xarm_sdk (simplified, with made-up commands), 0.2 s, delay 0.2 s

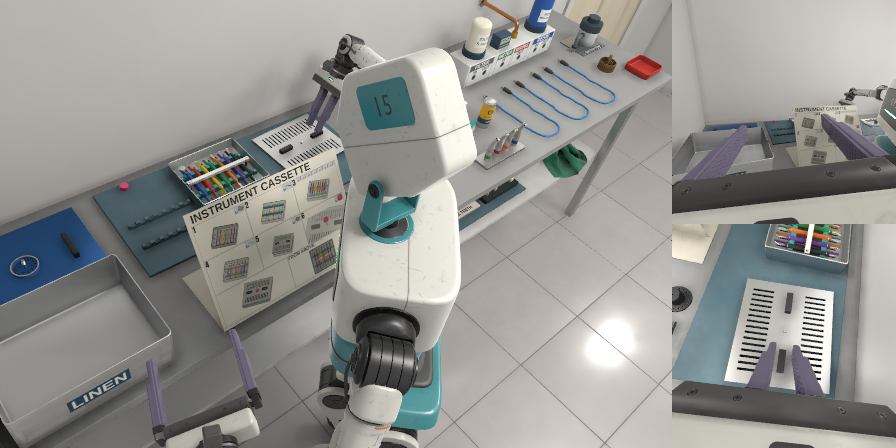R 257 -720 930, 30 35 -89, 75 -66 0, 28. L 362 262 1197, 42 -90 -7, -88 -43 22, 128. Base. Camera 180 764 2093, -2 -68 -73, -99 -9 11
right.set_servo_cartesian([256.9, -719.9, 930.0, -179.9, -27.5, 48.7])
right.set_gripper_position(184)
left.set_servo_cartesian([362.3, 262.3, 1196.7, 107.5, -76.6, 8.2])
left.set_gripper_position(850)
base.move(0.0, 0.0, 0.0)

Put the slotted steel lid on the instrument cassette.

right.set_servo_cartesian([257.5, -719.6, 923.1, -180.0, -27.3, 48.6])
left.set_servo_cartesian([362.0, 262.3, 1196.7, 107.5, -76.6, 8.2])
